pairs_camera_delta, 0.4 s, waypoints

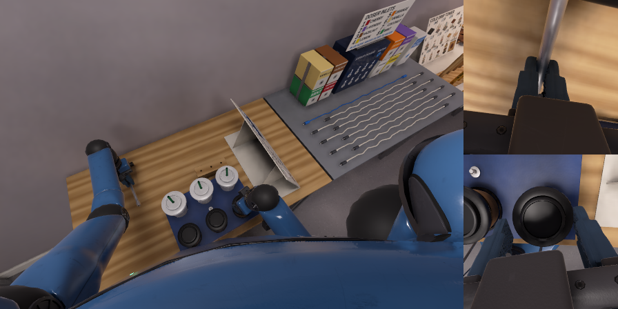R 44 175 759, -21 25 94, 77 -56 32, 70. L -456 125 896, 11 64 76, 84 -46 27, 11. Base. Head -14 60. Camera 894, 0 -50 -87

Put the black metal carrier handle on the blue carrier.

R: position x=+0 y=-27 z=-47 | L: position x=+1 y=-26 z=-48 grip=-11 | base forward=+0 left=+0 turn_left=+0.0
